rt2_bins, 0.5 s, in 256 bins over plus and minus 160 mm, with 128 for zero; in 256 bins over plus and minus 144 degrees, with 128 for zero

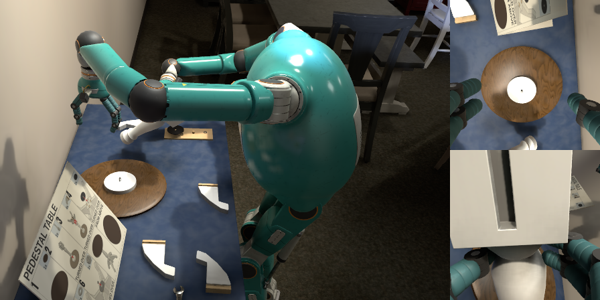R 444 -56 220, -14 93 -33, 66 34 67, 43, tips 0 -35 145, 12 26 146, -12 24 146. L 529 254 345, 1 2 -100, 100 4 1, 88, tips 0 53 146, 12 -52 147, -12 -52 147. Base. Camera -32 1303 1059, 14 -81 -56, -97 -22 7

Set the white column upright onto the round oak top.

0 169 209 170 135 159 106 199 128 128 128 128 128 128 128 128 128 125 133 126 128 128 130 73 128 128 128 128 128 128 128 128 128 128 128 128
